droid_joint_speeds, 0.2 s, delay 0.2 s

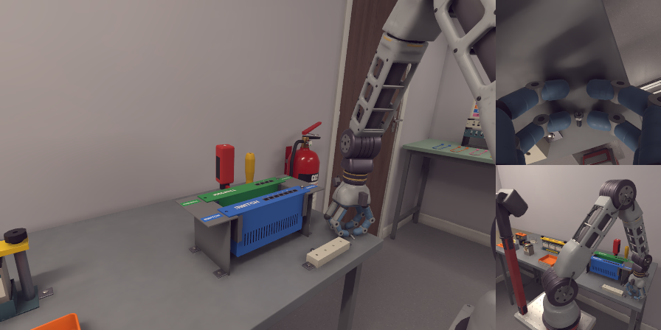R joints 31 32 124 1 25 82, 680 -232 2, 0 1 -100, -40 -91 -1, 15, tips 19 -16 131, 18 16 131, -18 16 131, -18 -16 131. Torso joints 378. Base. Camera 336 412 377, 74 -61 -27, -63 -78 3

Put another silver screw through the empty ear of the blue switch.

[0.00, 0.00, 0.00, 0.00, 0.00, 0.00, 0.97, 0.000, 0.005, 0.000, 0.000, -0.012, 0.000, 0.000, -0.012, 0.000, 0.000, 0.012, 0.000, 0.000, 0.000, 0.000, 0.00]
